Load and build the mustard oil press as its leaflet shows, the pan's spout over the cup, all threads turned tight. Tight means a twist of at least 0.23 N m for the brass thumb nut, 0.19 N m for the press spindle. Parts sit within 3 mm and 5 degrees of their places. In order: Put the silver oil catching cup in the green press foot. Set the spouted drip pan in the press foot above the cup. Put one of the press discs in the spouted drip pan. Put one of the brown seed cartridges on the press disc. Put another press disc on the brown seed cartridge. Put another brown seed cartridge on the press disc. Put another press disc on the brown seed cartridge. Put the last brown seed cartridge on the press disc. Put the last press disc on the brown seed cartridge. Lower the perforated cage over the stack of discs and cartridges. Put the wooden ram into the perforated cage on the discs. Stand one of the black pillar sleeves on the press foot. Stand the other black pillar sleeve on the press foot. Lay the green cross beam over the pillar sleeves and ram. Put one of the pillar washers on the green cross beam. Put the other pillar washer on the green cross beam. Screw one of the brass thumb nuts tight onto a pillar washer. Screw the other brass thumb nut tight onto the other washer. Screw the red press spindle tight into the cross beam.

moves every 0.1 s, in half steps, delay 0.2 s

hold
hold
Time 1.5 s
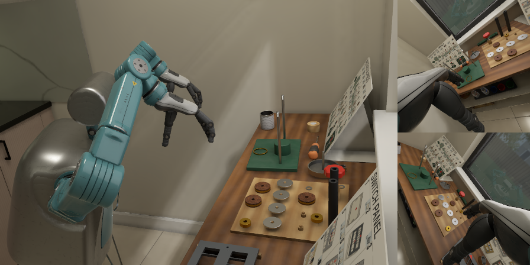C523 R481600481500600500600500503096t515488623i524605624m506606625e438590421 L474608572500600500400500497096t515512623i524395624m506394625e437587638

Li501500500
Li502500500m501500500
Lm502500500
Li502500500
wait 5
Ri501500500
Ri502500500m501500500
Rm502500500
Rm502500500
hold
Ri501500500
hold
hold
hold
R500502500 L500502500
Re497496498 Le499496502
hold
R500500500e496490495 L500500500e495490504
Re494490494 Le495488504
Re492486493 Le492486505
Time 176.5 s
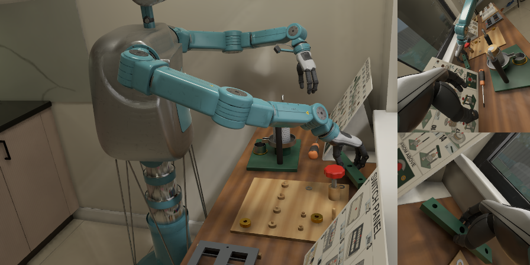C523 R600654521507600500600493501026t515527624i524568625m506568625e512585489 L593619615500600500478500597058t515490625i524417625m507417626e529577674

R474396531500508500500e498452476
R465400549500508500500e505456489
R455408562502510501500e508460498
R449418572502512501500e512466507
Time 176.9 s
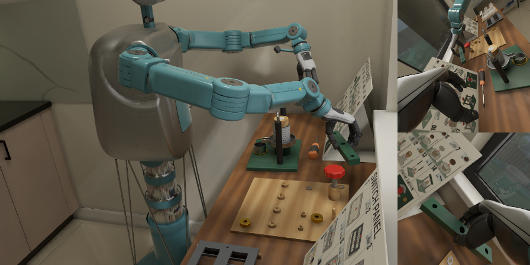C523 R595635524507600499600493495026t515527624i524568625m506568625e510576482 L593619615500600500478500597058t515490625i524417625m507417626e529577674

R446426577500512500500e518470520
R443432582500510500500e522472530
R440434583500510500500e523472535
R439438585500510500500e527474544
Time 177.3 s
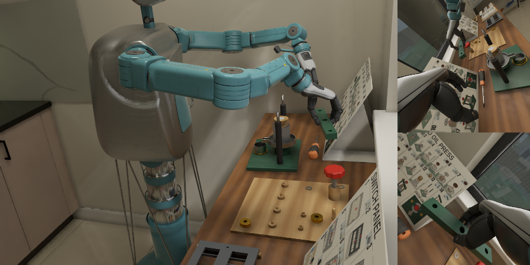C523 R584618541508600499599492486026t515527624i524568625m505568625e513568484 L593619615500600500478500597058t515490625i524417625m507417626e529577674

R440440583500510500500t505538482e527472552
R439444585499510502500e528472562
R437448588499514502500e530474574
R439464585499514502500e526484577
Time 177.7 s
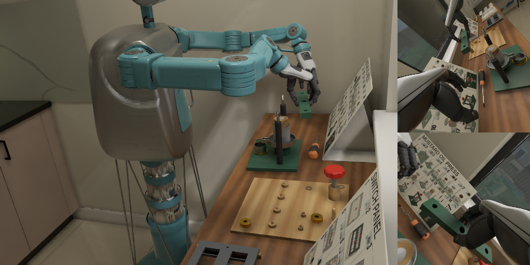C523 R573609556508600499598492480026t515527624i524568625m506568625e517564491 L593619615500600500478500597058t515490625i524417625m507417626e529577674

R446486573500510500500e518494570
R461508553500506500500e511506551
R478526529e506516529
R491526511500502500500e502516513
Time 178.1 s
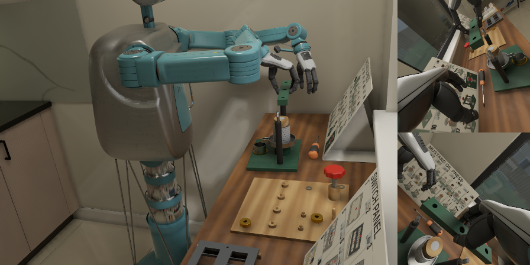C523 R561604572507600498596492472026t515527624i524568625m506568625e522561506 L593619615500600500478500597058t515490625i524417625m507417626e529577674

R499512502500502500500e501506503
Re500498500
hold
hold
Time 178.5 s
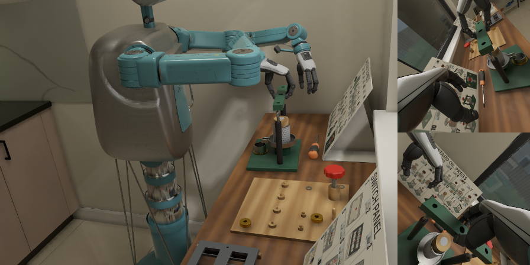C523 R560609574507600498595492471026t515527624i524568625m505568625e523564510 L593619615500600500478500597058t515490625i524417625m507417626e529577674

hold
hold
R497494501
hold
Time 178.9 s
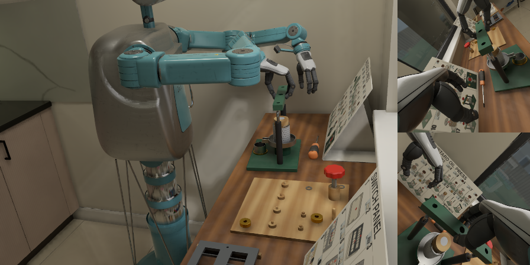C523 R560609574507600498595493471026t515527624i524568625m506568625e523564510 L593619615500600500478500597058t515490625i524417625m507417626e529577674

hold
hold
R497498501
R497502501
R497506501
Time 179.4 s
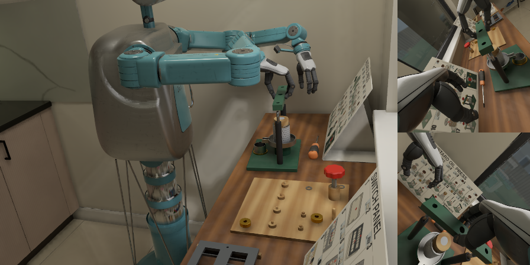C523 R559609574507600498595493471026t515527624i524568625m506568625e523564510 L592619615500600500478500597058t515490625i524417625m507417626e529577674

R497508501
R497510501
R499514502
R500526500
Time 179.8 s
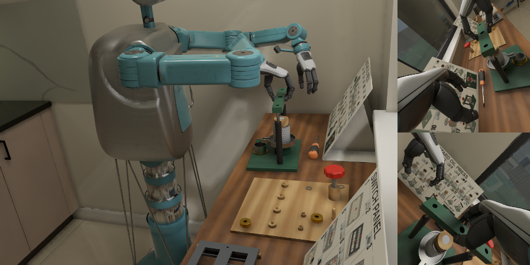C523 R559611574507600498595493471026t515527624i524568625m506568625e523565510 L592619615500600500478500597058t515490625i524417625m507417626e529577674

R498538499
R498534499e498516499
R500522500t505538483i496479493e499510502
R499508502e500502500
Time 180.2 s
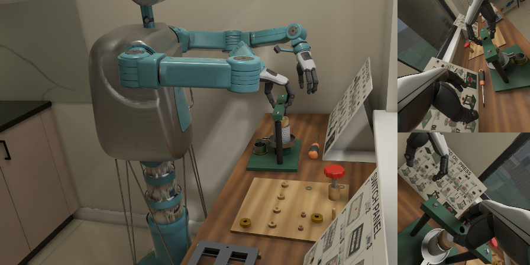C523 R559618574507600498595493471026t515527624i524568625m505568625e523569510 L592619615500600500478500597058t515490625i524417625m507417626e529577674

hold
hold
hold
R498502499t502520494i499489497m501490497
Rt500499500i500499500m500499500
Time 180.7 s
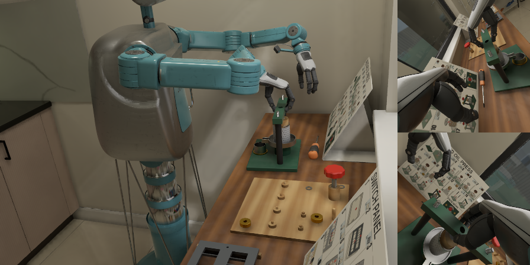C523 R559621574507600498595493471026t515528624i522568625m505568625e523570510 L592619615500600500478500597058t515490625i524417625m507417626e529577674

Ri500501500m500501500
R500500500t500499500i500501500m499501500
R500488500t500499500i500502500m500502500
R498474499t500498500i500502500m500502500
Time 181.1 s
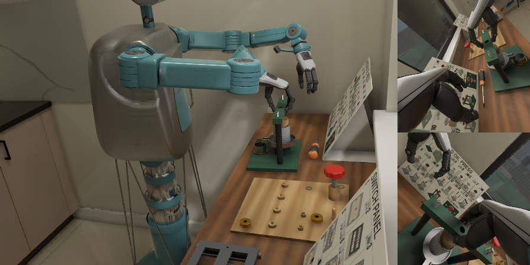C523 R559621574507600498595492471029t515525624i523569626m505569626e523571510 L592619615500600500478500597058t515490625i524417625m507417626e529577674

R498458499t500491499i500508499m500508499
R500454500t500492500i501506500m501507500
R502458501t500495500i501503500m501504500
R500470500i501499500m501499500e502478501
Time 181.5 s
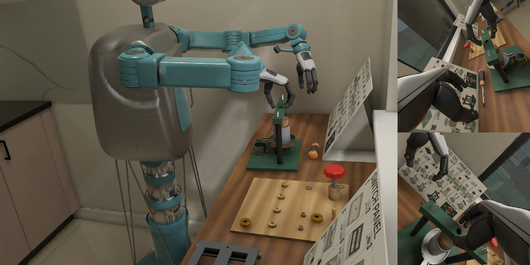C523 R559615574507600498595492471039t515521624i523575625m505575625e523567510 L592619615500600500478500597058t515490625i524417625m507417626e529577674

R500482500
hold
hold
hold
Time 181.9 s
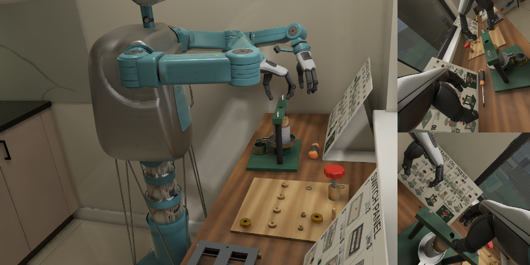C523 R559609574507600498595492471043t515518624i524575625m506576625e523564510 L592619615500600500478500597058t515490625i524417625m507417626e529577674

Ri500502500m500499500
Rt500493501i498509502m499491497
Rt500483501i495519501m499475479
Rt500474500i494522500m499469459
Rt501476498i494521497m500478458
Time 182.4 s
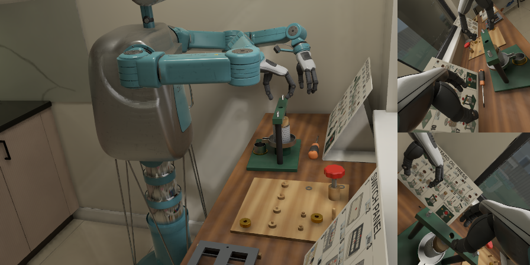C523 R559609574507600498595492471048t514512625i522584627m506565620e523564510 L592619615500600500478500597058t515490625i524417625m507417626e529577674

Ri498513497m500492471
Ri497506498m501499490
Rm501500495
Rm501500497
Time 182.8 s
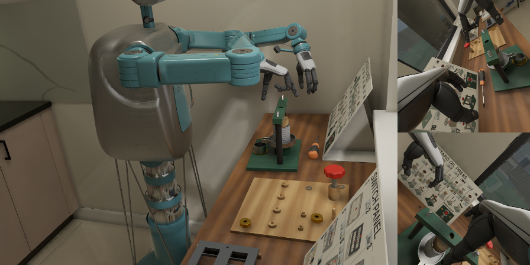C523 R559609574507600498595492471070t515489623i517604624m505543578e523564510 L592619615500600500478500597058t515490625i524417625m507417626e529577674

hold
R499500497t500507502i500498501
R501502482t500512501i500492501
R505506461502500501500t500515500i500489501
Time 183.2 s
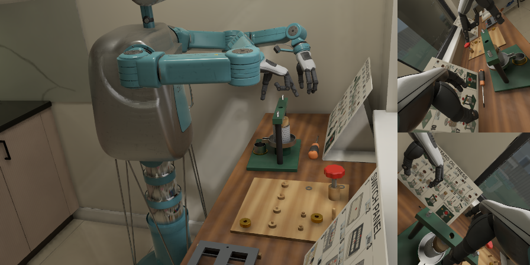C523 R559609574507600498595492471071t515489623i515605624m506543575e523564510 L592619615500600500478500597058t515490625i524417625m507417626e529577674

R510512434501498503500t500512498i500488500
R512514411t500509493i500487492
R515516399501498503500t500511487i500487486e465500404
R515516394501496503500t500510485i501488484e458498404
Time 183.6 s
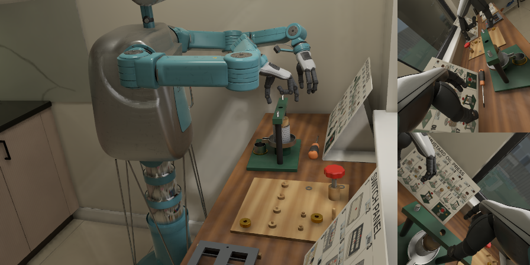C523 R560611562506600498596494472046t516505622i515589624m506543575e520566497 L592619615500600500478500597058t515490625i524417625m507417626e529577674

R515516394t500510488i501490489e451500407
R515518394t501511493i501490495e445504413
R514524396501498503500t500504499i500498501m500500499e443506424
R512534400501496503500t500501499i500498500e440510429
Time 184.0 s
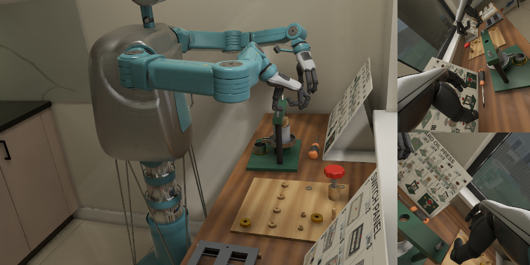C523 R563614543505600499596495473028t516517608i516576608m506543575e513566483 L592619615500600500478500597058t515490625i524417625m507417626e529577674

R512548407501496503500t500502500i500497500e445516443
R512562414501496503500e447520452
R510576429501496503500e459526468
R508590444t501502499i501496498e471532482
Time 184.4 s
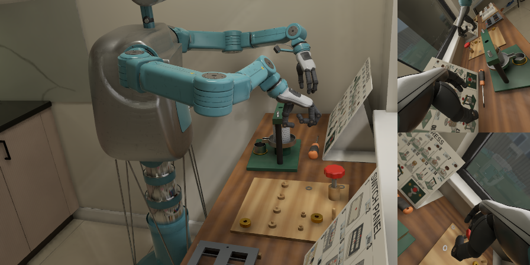C523 R566624520503600499597497476020t516522607i517570608m506543574e499569466 L592618615500600500478500597058t515490625i524417625m507417626e529577674

R506598464500496500500t501509497i502490496m500500498e483538494
R503604476t500500499i500499499m500500501e490540501
R500602488502498501500t500500501i499503501m500500501
R500596496501498503500
